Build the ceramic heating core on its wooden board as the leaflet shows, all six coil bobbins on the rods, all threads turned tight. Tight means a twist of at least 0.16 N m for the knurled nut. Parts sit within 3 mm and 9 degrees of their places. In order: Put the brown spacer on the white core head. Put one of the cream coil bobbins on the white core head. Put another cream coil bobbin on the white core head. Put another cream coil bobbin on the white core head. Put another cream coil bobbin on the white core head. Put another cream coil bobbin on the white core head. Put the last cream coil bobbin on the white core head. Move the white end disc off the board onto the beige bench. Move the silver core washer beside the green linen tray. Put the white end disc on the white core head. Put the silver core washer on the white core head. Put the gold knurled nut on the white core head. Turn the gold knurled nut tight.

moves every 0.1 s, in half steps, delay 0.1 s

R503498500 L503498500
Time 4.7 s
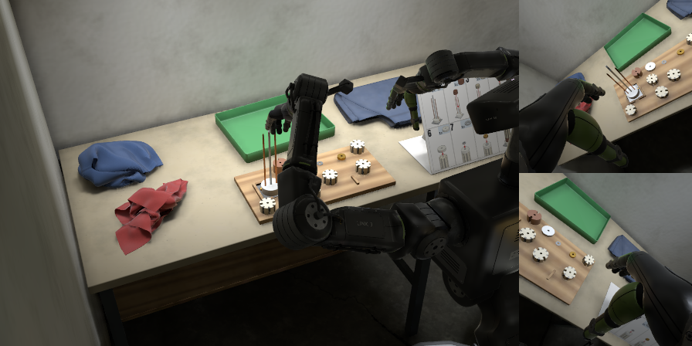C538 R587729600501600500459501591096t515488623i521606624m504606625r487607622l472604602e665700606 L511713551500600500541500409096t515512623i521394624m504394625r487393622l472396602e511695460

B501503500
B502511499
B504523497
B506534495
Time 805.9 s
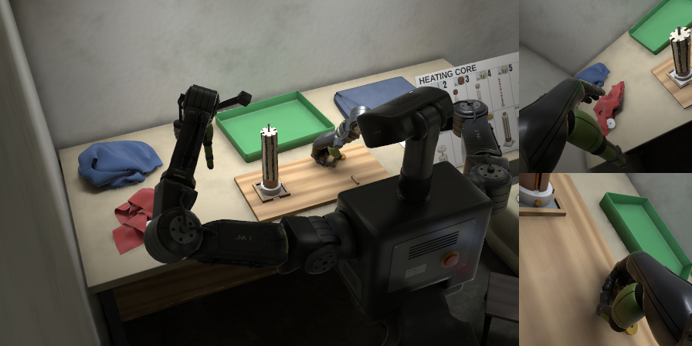C538 R538791627500600500417500555000t518538607i519551608m506543574r490540566l478539560e632732596 L456713544500600500537500407096t515512623i521394624m504394625r487393622l472396602e451694452

Rt500501499i500499499
Rt500502498i501497498m500500498r500500498l501500498
R501492498t500500498i500499498
R501480498t500494500i499507500m500500499r500500499l500500499e499482502
R501468498t500488500i498516500m500500501r500500501l500500501e498480499
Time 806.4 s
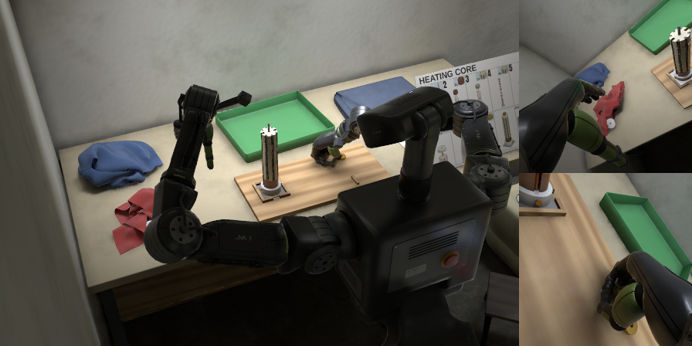C538 R538790627500600500417500555000t517539606i519551608m506543573r490540565l479539558e632730596 L456713544500600500537500407096t515512623i521394624m504394625r487393622l472396602e451694452

R504462498t499486502i498517500m500500502e504484501
R504462498i499512500e500482500
R503466500t500494501i499506500
R501474498t500497499
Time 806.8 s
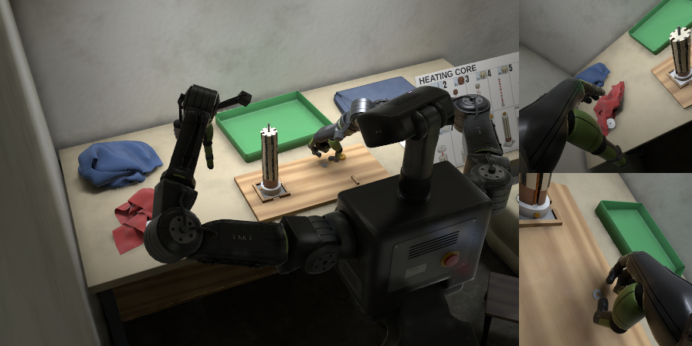C538 R538784627500600500417500555015t517526607i517568608m506543574r490540566l479539559e632727596 L456713543500600500537500407096t515512623i521394624m504394625r487393622l472396602e451694452

R503486500t500499499
hold
R503498500
hold
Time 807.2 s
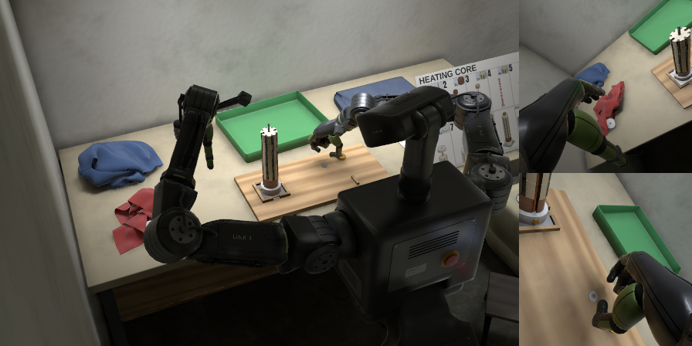C538 R538780627500600500417500555018t517524607i517570608m506543574r490540566l479539560e632726596 L456713544500600500537500407096t515512623i521394624m504394625r487393622l472396602e451694452

R502508497
R502524497
R504536498
R503538500
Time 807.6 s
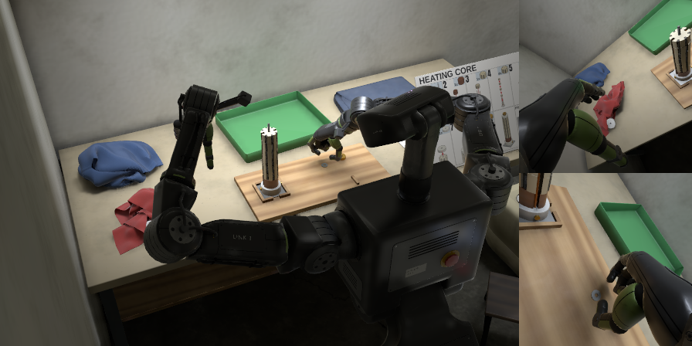C538 R538785627500600500417500555018t517524607i517570608m506543574r490540566l479539560e632728596 L456713543500600500537500407096t515512623i521394624m504394625r487393622l472396602e451694452

R503534500
R501524498
R503512500
hold
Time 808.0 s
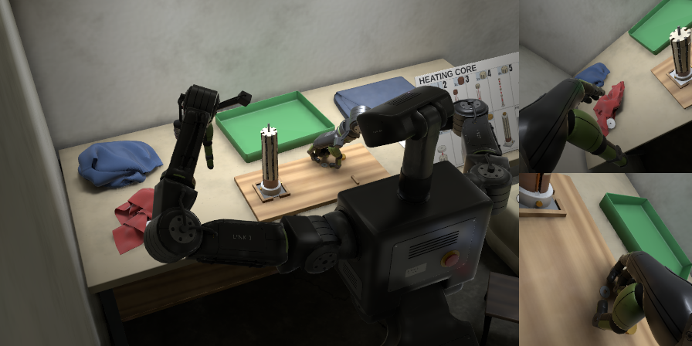C538 R538791627500600500417500555018t517524607i517570608m506543574r490540566l479539560e632731596 L456713544500600500537500407096t515512623i521394624m504394625r487393622l472396602e451694452

R503498500
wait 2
Rt501505500i501495500
hold
Ri501495500
Ri500495500
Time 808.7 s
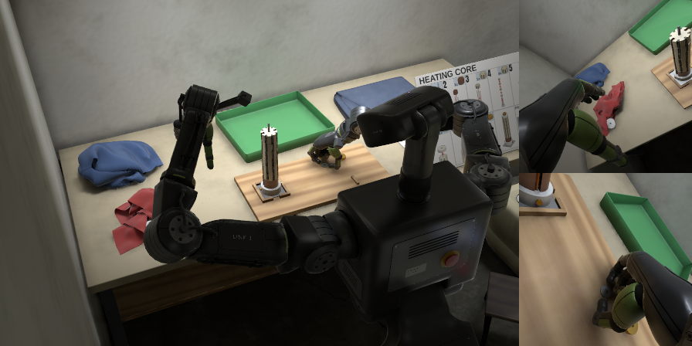C538 R538791627500600500417500555012t518528607i518566608m506543574r490540566l479539560e632731596 L456713544500600500537500407096t515512623i521394624m504394625r487393622l472396602e451694452

Ri500495500
Rt499497500i500495500
Ri501495500
Rt500496500i501495500
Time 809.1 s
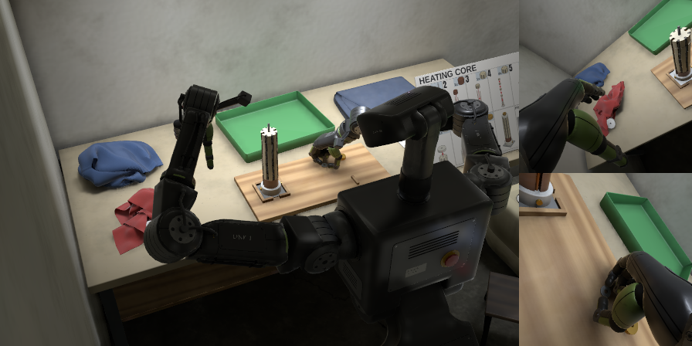C538 R538791627500600500417500555009t517528607i518561608m506543574r490540566l479539560e632731596 L456713544500600500537500407096t515512623i521394624m504394625r487393622l472396602e451694452

Rt500498500i501495500
Ri500495500
Ri500495500
Rt500501500i500499500
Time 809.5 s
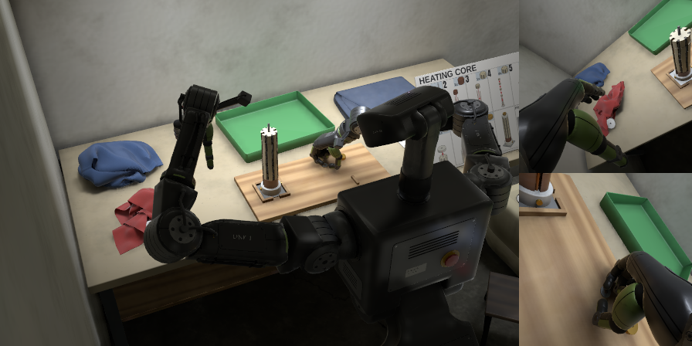C538 R538791627500600500417500555009t517525607i519556608m506543574r490540566l479539560e632731596 L456713544500600500537500407096t515512623i521394624m504394625r487393622l472396602e451694452

Rt500504499i500498498m500500499r500500499l500500499
Rt501506498i501497497m500500497r500500497l501500497
hold
Rt500504500i500498501m500500501r500500501l500500501
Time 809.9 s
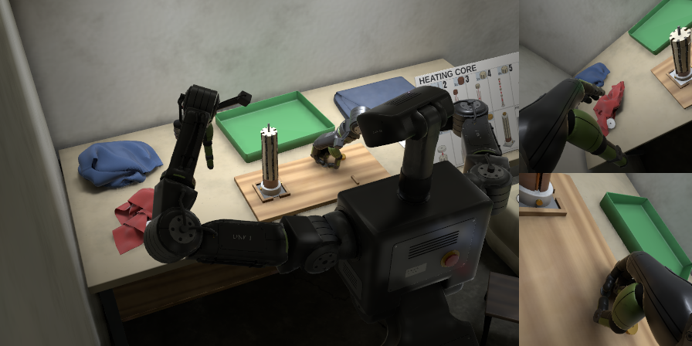C538 R538791627500600500417500555002t518531605i520551606m506543572r490540563l479539557e632731596 L456713544500600500537500407096t515512623i521394624m504394625r487393622l472396602e451694452

Rt500504501
hold
Rt500504500
Rt500505500
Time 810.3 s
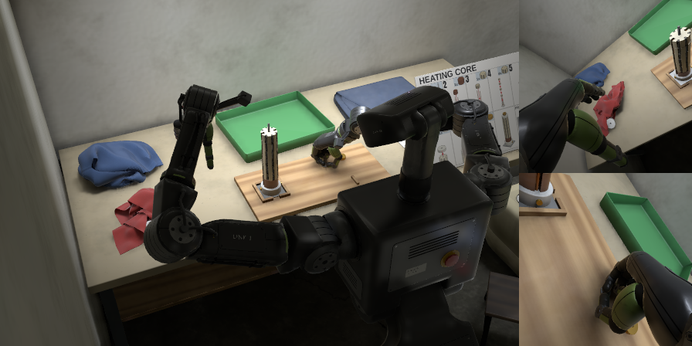C538 R538791627500600500417500555000t518535606i519551608m506543574r490540566l478539559e632731596 L456713544500600500537500407096t515512623i521394624m504394625r487393622l472396602e451694452

Rt500505500
Rt500504500
Rt500504500
Rt500504500
Rt500501499i500497499
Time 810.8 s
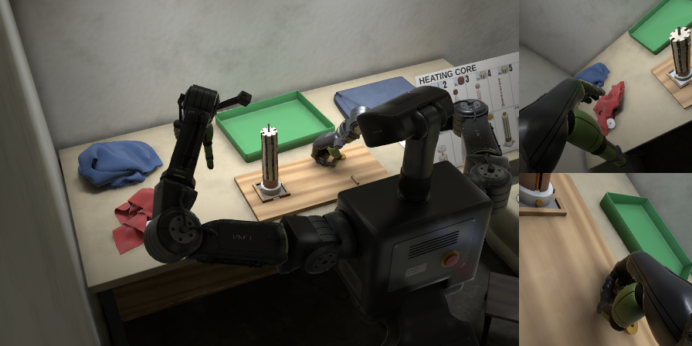C538 R538791627500600500417500555000t518540607i519552608m506543574r490540566l478539559e632731596 L456713544500600500537500407096t515512623i521394624m504394625r487393622l472396602e451694452

R501492498t500499499i500499499
R503480500t500493500i499507500
R503468500t499488501i498516500
R504462498t499486501i498517500
R502462497e500476500 Le502500501
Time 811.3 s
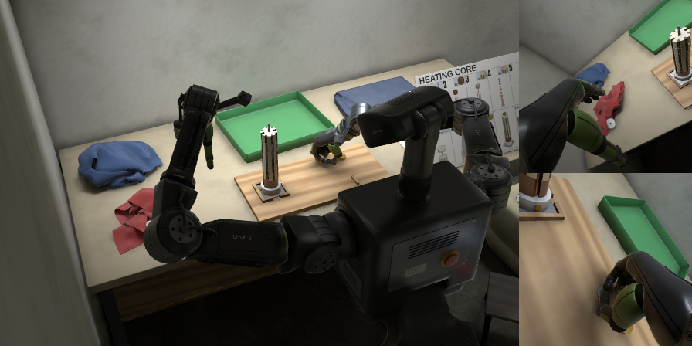C538 R538788627500600500417500555002t517534607i518558608m506543574r490540566l478539559e632730596 L456713544500600500537500407096t515512623i521394624m504394625r487393622l472396602e451694452

R501464498t500494500i499505499
R501474498t500498499
Ri500501500
R503496500
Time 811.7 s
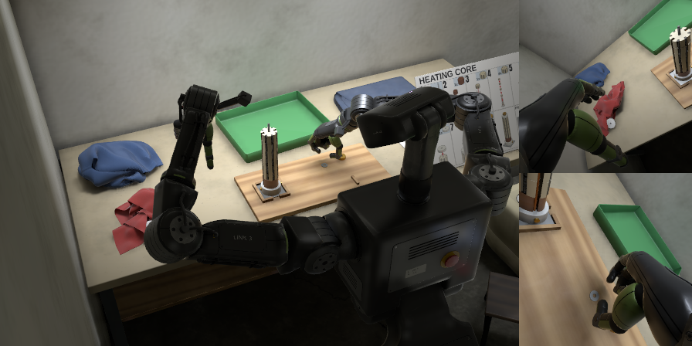C538 R538781627500600500417500555018t517524607i517570607m506543574r490540566l478539559e632726596 L456713543500600500537500407096t515512623i521394624m504394625r487393622l472396602e451694452

hold
hold
R503516500
R503532500
R503540500
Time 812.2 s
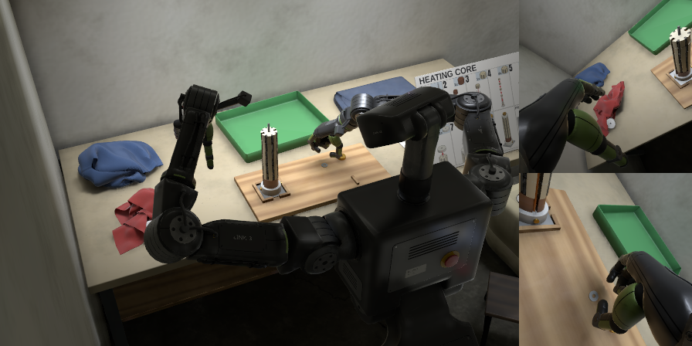C538 R538783627500600500417500555018t517524606i517570608m506543574r490540566l478539559e632728596 L456713543500600500537500407096t515512623i521394624m504394625r487393622l472396602e451694452

R501536498
R501530498
R503518500
R503508500
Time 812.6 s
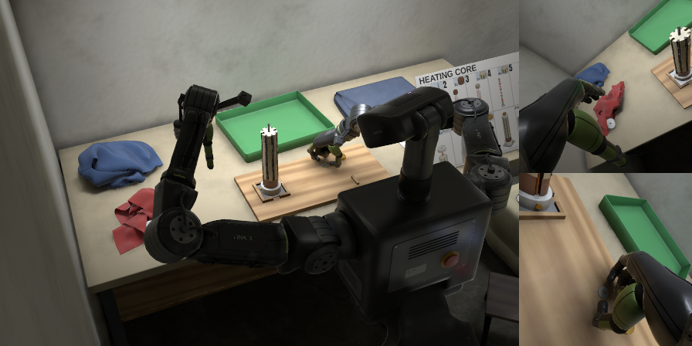C538 R538791627500600500417500555018t517524606i517570608m506543574r490540566l478539559e632731596 L456713544500600500537500407096t515512623i521394624m504394625r487393622l472396602e451694452

hold
hold
hold
Rt501505500i501495500
hold
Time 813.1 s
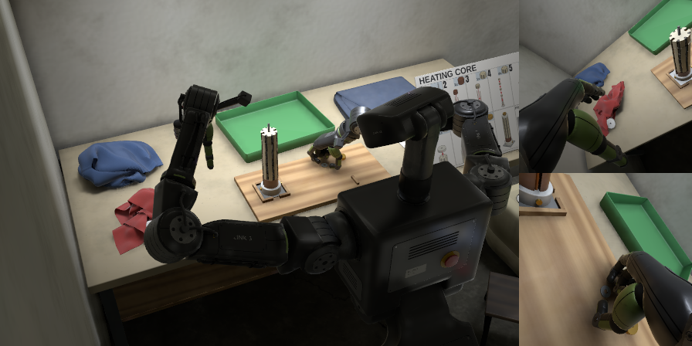C538 R538791627500600500417500555018t517524606i517570608m506543574r490540566l478539559e632731596 L456713544500600500537500407096t515512623i521394624m504394625r487393622l472396602e451694452

Ri501495500
Ri500495500
Rt500501500i500495500
Rt499497500i500495500
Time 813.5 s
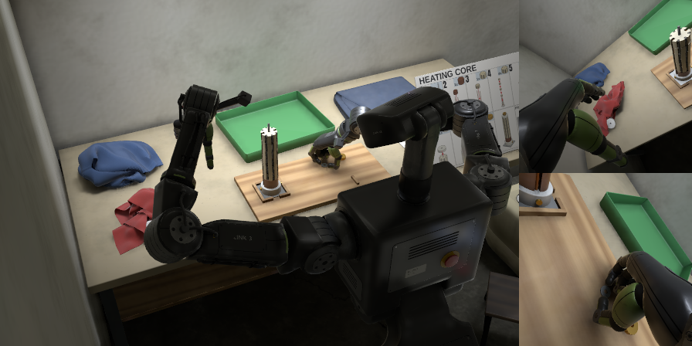C538 R538791627500600500417500555009t518529606i518562608m506543574r490540566l478539559e632731596 L456713544500600500537500407096t515512623i521394624m504394625r487393622l472396602e451694452

Ri501495500
Ri501495500
Rt500498500i501495500
Ri500495500
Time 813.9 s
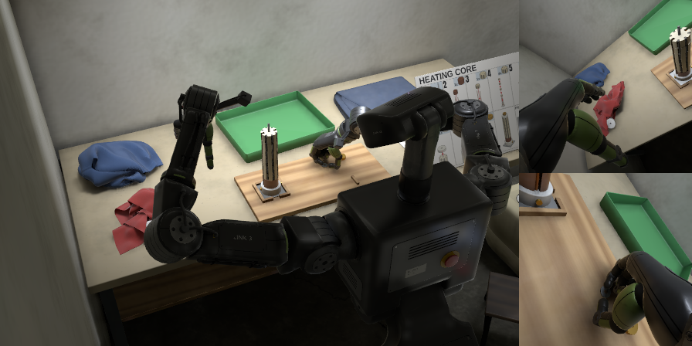C538 R538791627500600500417500555009t517526606i519557608m506543574r490540566l478539559e632731596 L456713544500600500537500407096t515512623i521394624m504394625r487393622l472396602e451694452

Ri500495500
Rt500501500i500499499
Rt501504499i501498498m500500498r500500499l501500499
Rt501505499i501497498m500500497r500500497l501500497
Rm500500497
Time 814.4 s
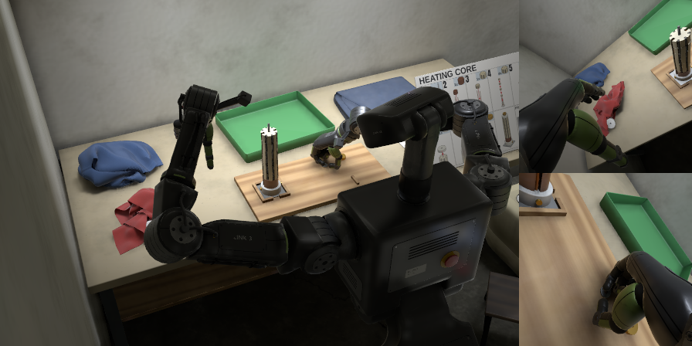C538 R538791627500600500417500555007t517527606i519553607m506543574r490540566l479539559e632731596 L456713544500600500537500407096t515512623i521394624m504394625r487393622l472396602e451694452

Rt500504501i500499501m500500502r500500501l500500501
Rt500504501
Rt500504501
Rt500505500
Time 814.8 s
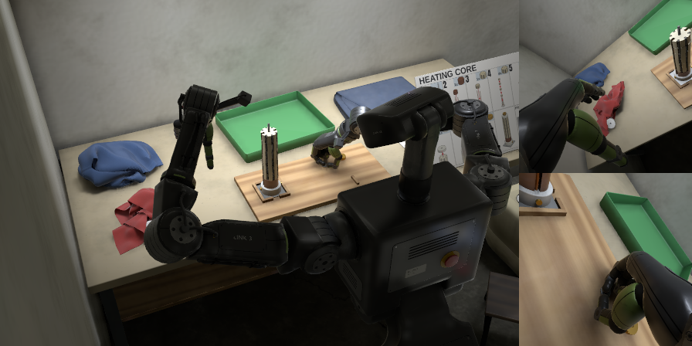C538 R538791627500600500417500555000t518533606i520551607m506543574r490540565l479539559e632731596 L456713544500600500537500407096t515512623i521394624m504394625r487393622l472396602e451694452

Rt500505500
Rt500505500
Rt500505500
Rt500505500
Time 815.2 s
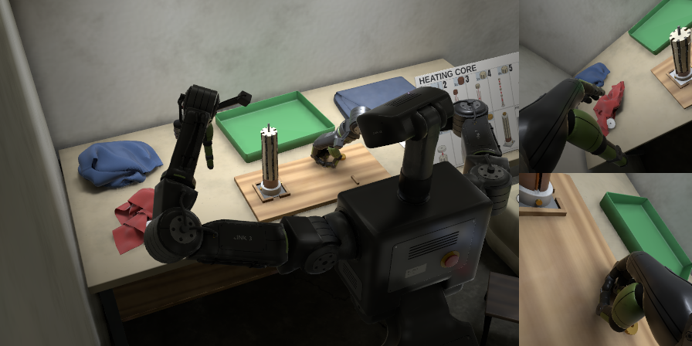C538 R538791627500600500417500555000t518538607i520551608m506543574r490540566l479539559e632731596 L456713544500600500537500407096t515512623i521394624m504394625r487393622l472396602e451694452

Rt500500499
Rt500502498i500497499m500500498r500500499l500500499
R503490500t500500499i500499499
R503478500t500495501i499507500m500500499
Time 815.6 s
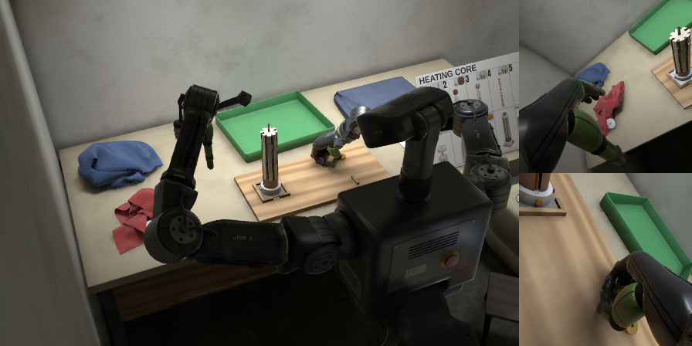C538 R538791627500600500417500555000t518539606i519551608m507543573r490540565l478539559e632731596 L456713544500600500537500407096t515512623i521394624m504394625r487393622l472396602e451694452

R503468500t500488501i498516500m500500501r500500501l500500501
R501462498t499487500i497517500
R501462498t499489500i498512500e497476500
R501464498t499493501
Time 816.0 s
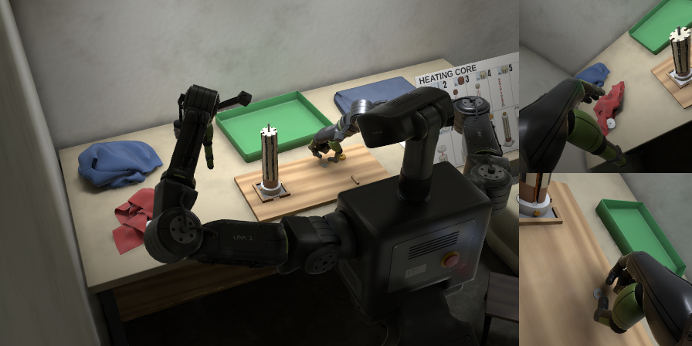C538 R538784627500600500417500555014t517527607i517568608m507543574r490540566l478539560e632727596 L456713543500600500537500407096t515512623i521394624m504394625r487393622l472396602e451694452

R504474498t500497500
R504488498
hold
hold
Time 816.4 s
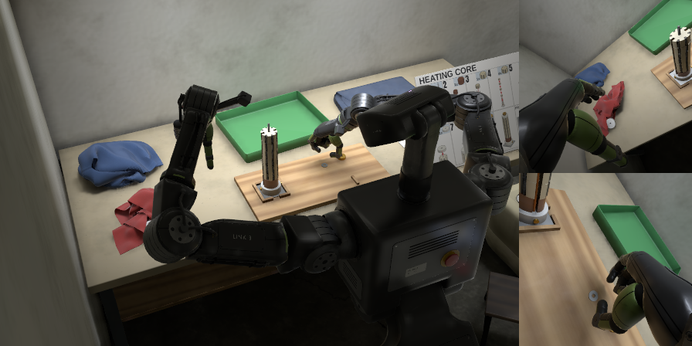C538 R538780627500600500417500555018t517524607i517570608m507543574r490540566l478539560e632726596 L456713544501600500537500407096t515512623i521394624m504394625r487393622l472396602e451694452

R500516500
R500532500
R503540500
R503536500
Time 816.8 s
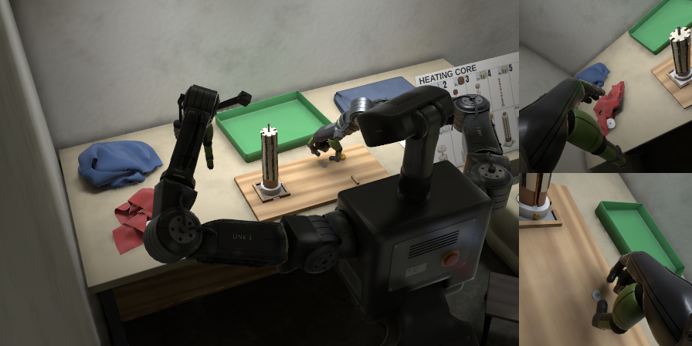C538 R538786627500600500417500555018t517524607i517570608m507543574r490540566l478539560e632729596 L456713544500600500537500407096t515512623i521394624m504394625r487393622l472396602e451694452

R501528498
R503518500
R503508500
hold
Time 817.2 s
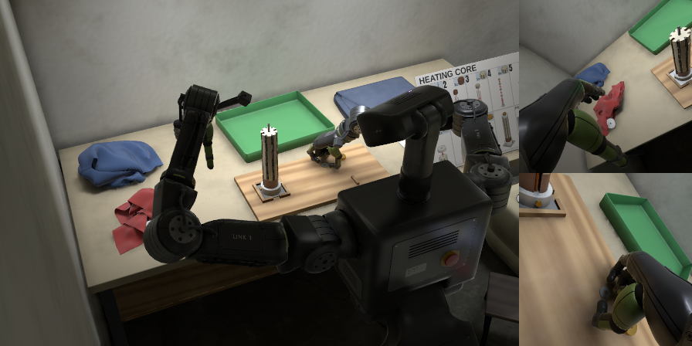C538 R538791627500600500417500555018t517524607i517570608m507543574r490540566l478539560e632731596 L456713543500600500537500407096t515512623i521394624m504394625r487393622l472396602e451694452

hold
hold
Rt501505500i501495500
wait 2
Ri500495500
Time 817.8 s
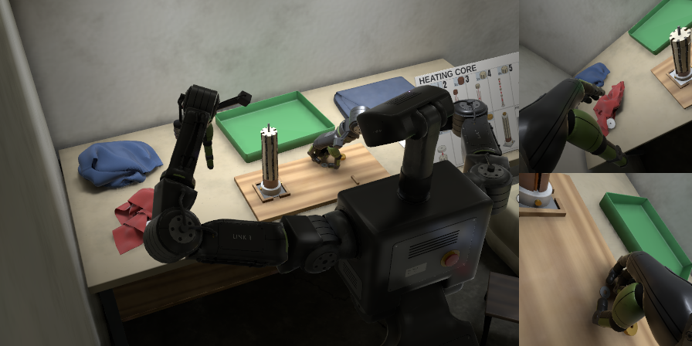C538 R538791627500600500417500555012t518528607i518566608m507543574r490540566l478539560e631731596 L456713544500600500537500407096t515512623i521394624m504394625r487393622l472396602e451694452

Rt499501499i500495500
Rt499502499i500495500
Rt500503500i501495500
Rt500504500i501495500
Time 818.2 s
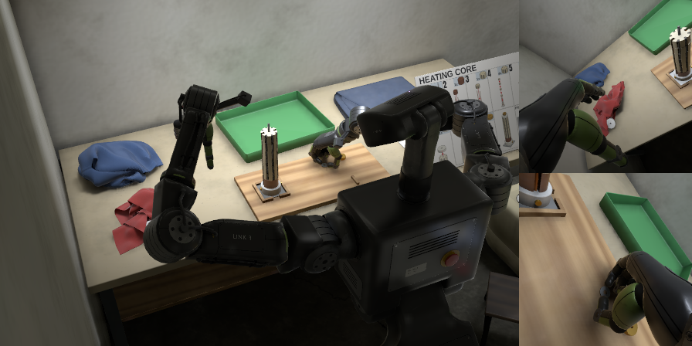C538 R538791627500600500417500555006t517530606i518560608m507543574r490540566l478539560e631731596 L456713544500600500537500407096t515512623i521394624m504394625r487393622l472396602e451694452

Rt500504500i500495500
Rt500504500i500495500
Rt500503500i500495500
Rt500503500i501495500
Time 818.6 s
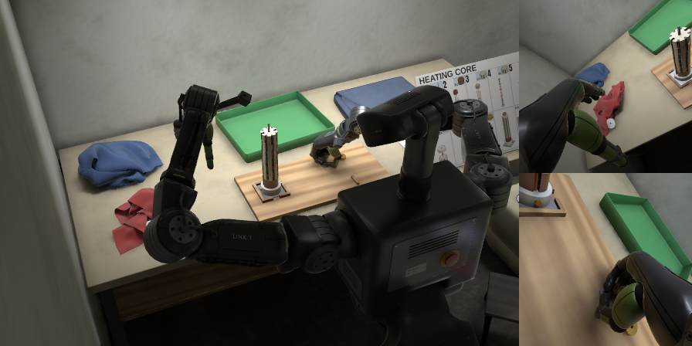C538 R538791627500600500417500555000t517535606i519554608m507543574r490540566l478539560e632731596 L456713544500600500537500407096t515512623i521394624m504394625r487393622l472396602e451694452

Rt500501500
Rt500501499i500498499r500500499l501500499
Rt501503498i501496497m500500497r500500497l501500497
Rt501504498
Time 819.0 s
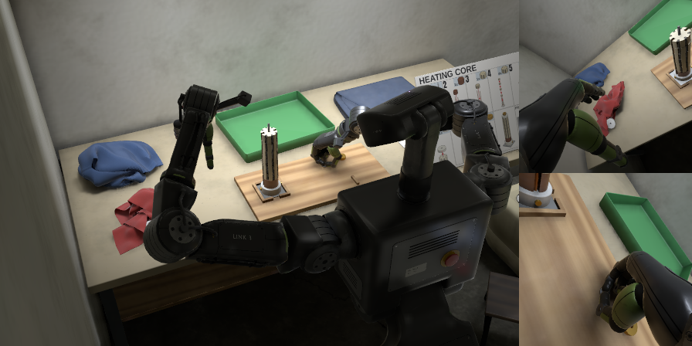C538 R538791627500600500417500555000t517536606i519551608m507543574r490540566l479539559e632731596 L456713544500600500537500407096t515512623i521394624m504394625r487393622l472396602e451694452

Rm500500497r500500497
Rt500502500i500499500m500500497r500500497l500500498
Rm500500497l500500498
R503496500
R503486500t500498500i499504500m499500500r500501500l501500500
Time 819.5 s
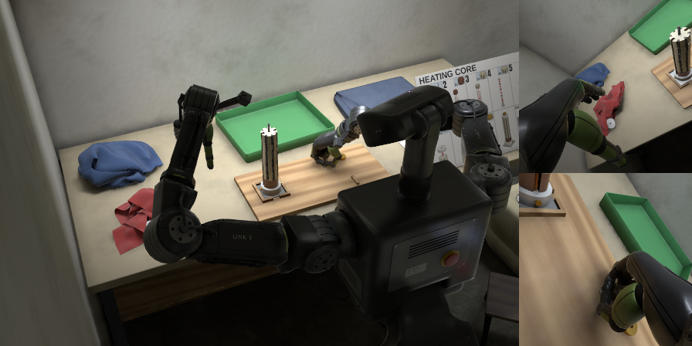C538 R538791627500600500417500555000t518538606i520550607m507544569r490540561l479539555e632731596 L456713544500600500537500407096t515512623i521394624m504394625r487393622l472396602e451694452

R503472500t499493500i498514501m500500504r500500503l500500502
R501464498t499489500i498516500m500500506r500500504l500499503
R501462498t500488501i498516500r500500504e500476500 Le502500501
R501464498t500491502l500500502
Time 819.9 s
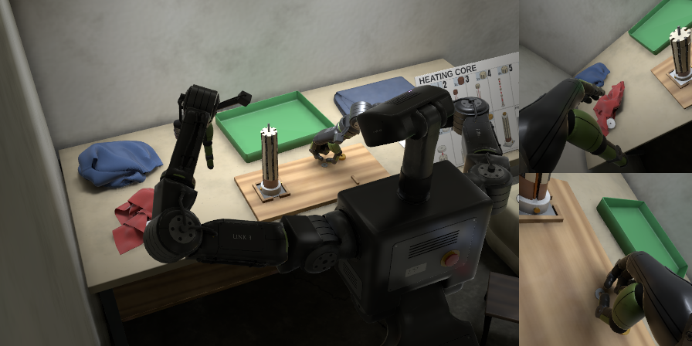C538 R538786627500600500417500555008t517530606i518563608m506543573r490540564l479539557e632728596 L456713543500600500537500407096t515512623i521394624m504394625r487393622l472396602e451694452

R503468500t500496500
R503480500l500500501
Rl500500501
hold
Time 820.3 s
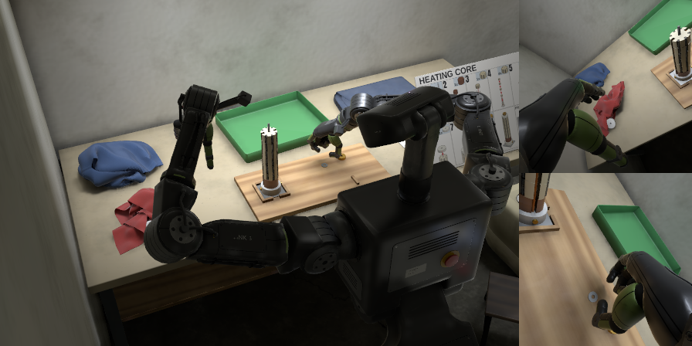C538 R538780627500600500417500555018t517524606i517570607m506543574r490540565l479539559e632726596 L456713543500600500537500407096t515512623i521394624m504394625r487393622l472396602e451694452

hold
R502514497
R504532495
R505540496
R504538498
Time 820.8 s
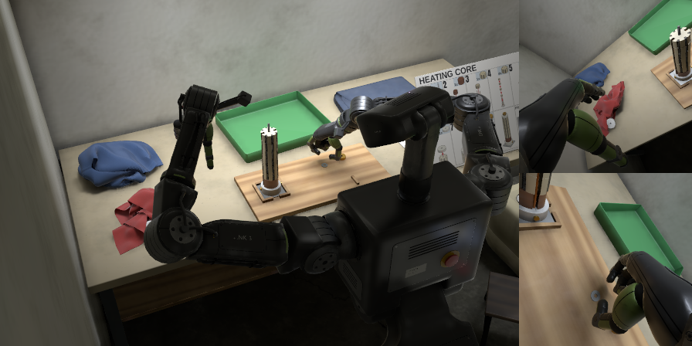C538 R538785627500600500417500555018t517524606i517570607m506543574r490540566l478539559e632729596 L456713543500600500537500407096t515512623i521394624m504394625r487393622l472396602e451694452

R503530500
R503518500
hold
R501500498
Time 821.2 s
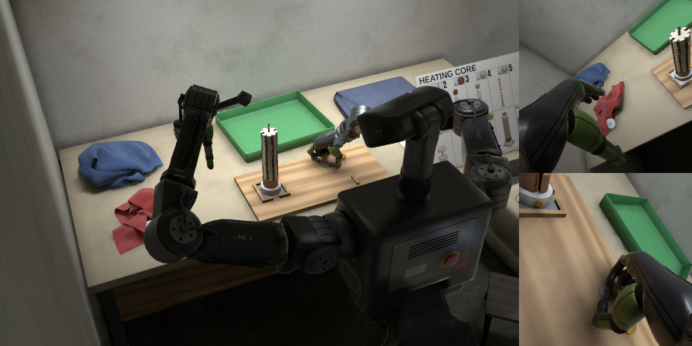C538 R538791627500600500417500555018t517524606i517570607m506543574r490540566l478539559e632731596 L456713544500600500537500407096t515512623i521394624m504394625r487393622l472396602e451694452

R501498498
hold
Rt500505500i500495500
hold
hold
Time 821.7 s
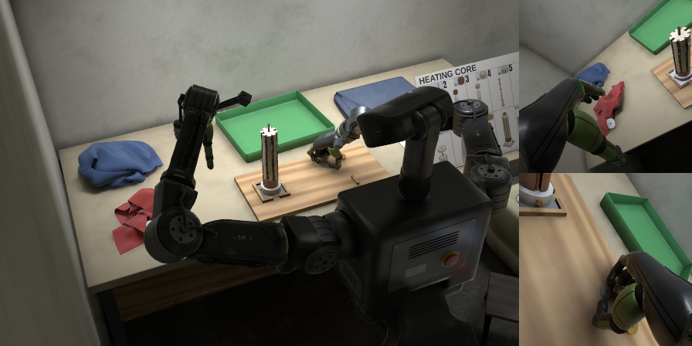C538 R538791627500600500417500555017t517525606i517569607m506543574r490540566l478539559e632731596 L456713544500600500537500407096t515512623i521394624m504394625r487393622l472396602e451694452

Ri501495500
hold
Rt501501500i501495500
Rt500503500i500495500
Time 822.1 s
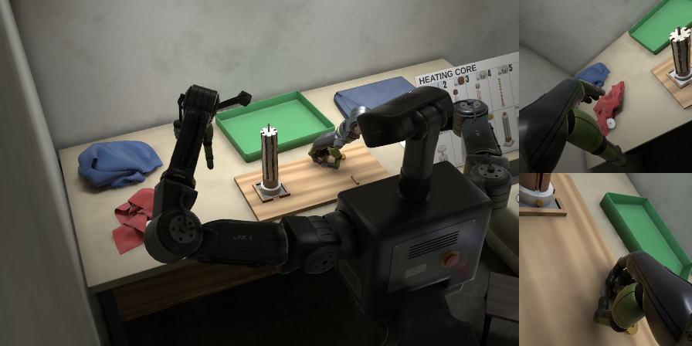C538 R538791627500600500417500555009t517529606i518562608m506543574r490540566l478539559e632731596 L456713544500600500537500407096t515512623i521394624m504394625r487393622l472396602e451694452

Ri500495500
Rt500504500i500495500
Rt500504500i500495500
Ri500495500
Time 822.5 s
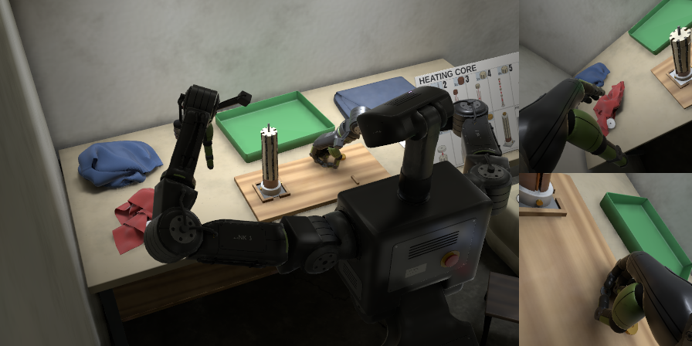C538 R538791627500600500417500555002t517533606i519557608m507543574r490540566l478539559e632731596 L456713544500600500537500407096t515512623i521394624m504394625r487393622l472396602e451694452

Rt500503500i500495500
Rt500503500i500496500
Rt500503500
Rt500503500
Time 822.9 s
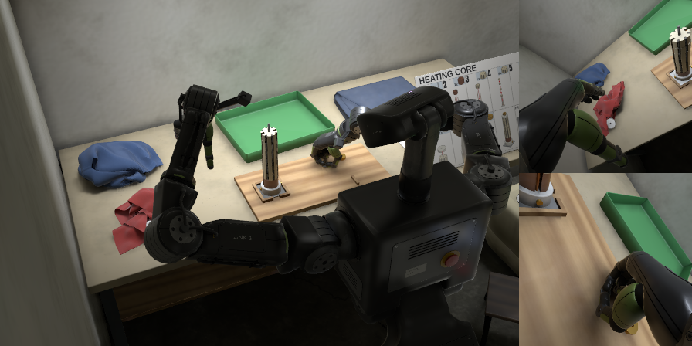C538 R538791627500600500417500555000t517537606i519551608m507543574r490540566l478539559e632731596 L456713544500600500537500407096t515512623i521394624m504394625r487393622l472396602e451694452

Rt500504500
Rt500504500
Rt500505500
Rt501502498i501497498m500500499l501500499
Rm500500497r500500498l501501498
R503496500m500500498l501500498
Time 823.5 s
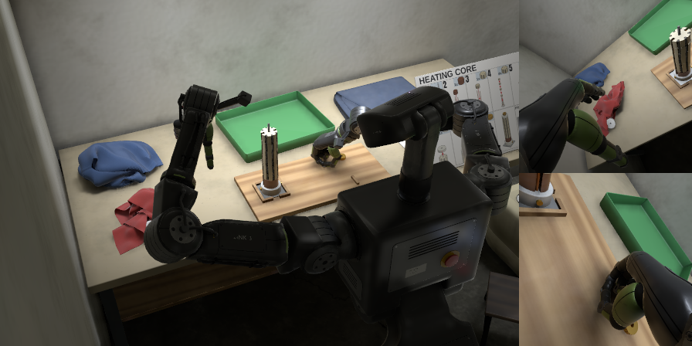C538 R538791627500600500417500555000t517540607i519551608m507543574r490540565l479539559e632731596 L456713544500600500537500407096t515512623i521394624m504394625r487393622l472396602e451694452

R503486500t500498500i499503500l500500499
R503472500t499492500i498512500m500500501r500500501l500500501
R502464497t499486501i497518500m500500502r500500502l500500502
R502462497t499487501i498516500e500476500 Le500502500
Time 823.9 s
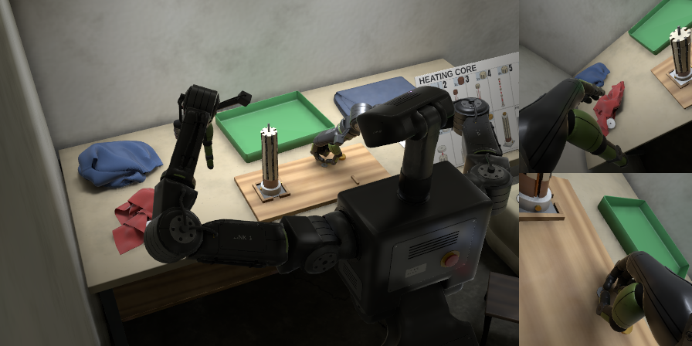C538 R538787627500600500417500555000t517535606i518557608m507543572r491540564l479539558e632730596 L456713544500600500537500407096t515512623i521394624m504394625r487393622l472396602e451694452

R503464500t500491501
R503468500t500496500
R503480500
hold
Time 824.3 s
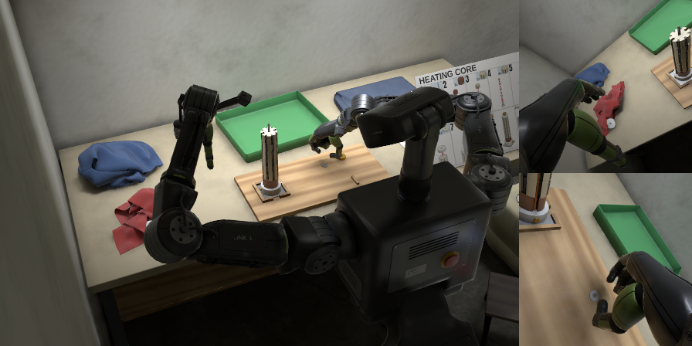C538 R538780627500600500417500555018t517524607i517570608m507543574r491540566l479539559e633726596 L456713543500600500537500407096t515512623i521394624m504394625r487393622l472396602e451694452

hold
R501514498
R500530500
R502540501
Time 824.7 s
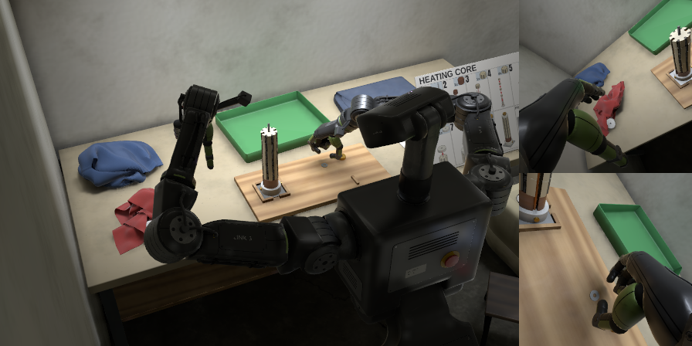C538 R538784627500600500417500555018t517524607i517570608m507543574r491540566l479539559e632727596 L456713543500600500537500407096t515512623i521394624m504394625r487393622l472396602e451694452

R503538500
R501528498
R501516498
R503508500
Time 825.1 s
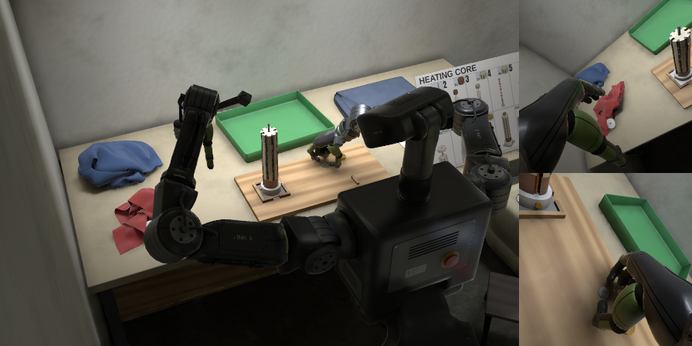C538 R538790627500600500417500555018t517524607i517570608m507543574r491540566l479539559e632731596 L456713544500600500537500407096t515512623i521394624m504394625r487393622l472396602e451694452

R503502500
hold
hold
Rt501505500i501495500
hold
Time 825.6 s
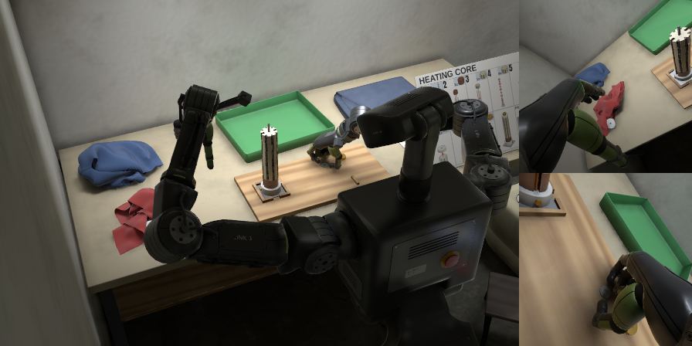C538 R538791627500600500417500555018t517524607i517570608m507543574r491540566l479539559e632731596 L456713544500600500537500407096t515512623i521394624m504394625r487393622l472396602e451694452

Ri501495500
Ri500495500
Rt500501500i500495500
Rt500501500i501495500
